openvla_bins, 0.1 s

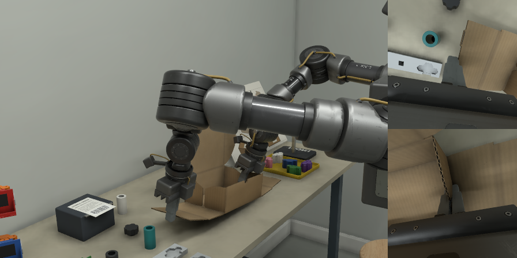R 155 191 1498, -32 88 34, 59 -9 80, 3. L -61 228 1176, -17 90 40, 59 -23 78, 0. Base. Camera 607, -3 -96 -27

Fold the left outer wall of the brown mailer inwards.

127 128 128 134 129 124 1 131 121 130 128 128 128 0 128 128 128
